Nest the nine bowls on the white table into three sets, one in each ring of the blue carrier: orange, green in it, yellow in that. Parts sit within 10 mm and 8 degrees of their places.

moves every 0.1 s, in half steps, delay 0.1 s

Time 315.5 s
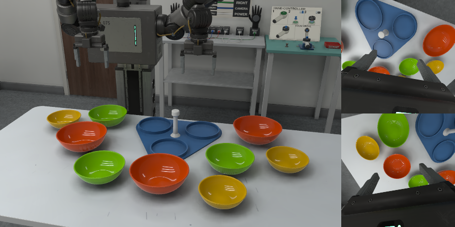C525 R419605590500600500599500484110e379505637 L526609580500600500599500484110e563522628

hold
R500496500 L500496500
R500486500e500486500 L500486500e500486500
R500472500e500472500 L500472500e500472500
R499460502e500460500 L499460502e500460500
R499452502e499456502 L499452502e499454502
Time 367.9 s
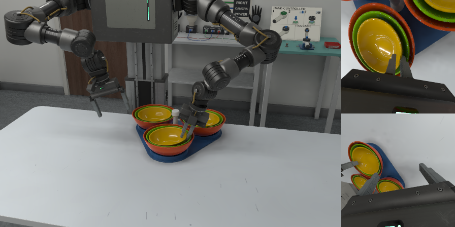C525 R443643562530596498405530505110e364560563 L513668554467594506593533484013e589579570

L506462500
L509446499
L510440497500500500540
L512438498500500500540
L513438499501500498540
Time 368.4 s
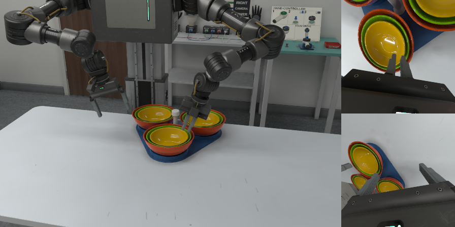C525 R443643562530596498405530505110e364560563 L514658554467594505593533484017e592574570

L519442497501500498540
L527448496500500496540
L532464495500502496540e514464503
L531482493500502496536e513474505
L519494495
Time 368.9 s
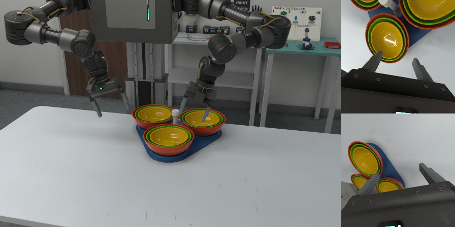C525 R443643562530596498405530505110e364560563 L519644553469595505594531484082e596564571

L507498498501500498500
hold
hold
hold
hold
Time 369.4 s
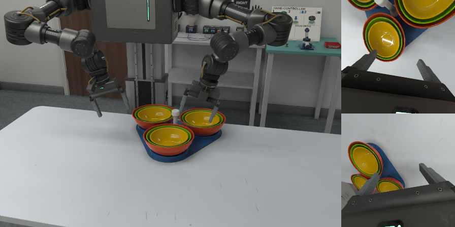C525 R443643562530596498405530505110e364560563 L523643552471596505594530483110e597563572

hold
hold
hold
hold
hold
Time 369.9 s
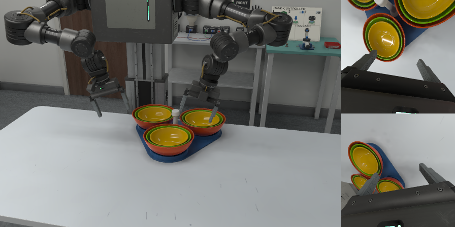C525 R443643562530596498405530505110e364560563 L523643552471596505594530483110e597563572

hold
hold
hold
hold
hold
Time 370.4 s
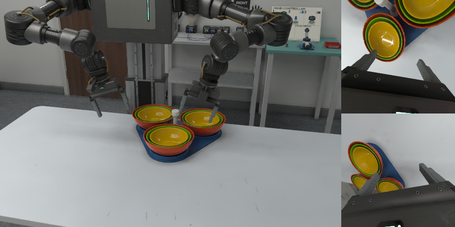C525 R443643562530596498405530505110e364560563 L523643552471596505594530483110e597563572

done
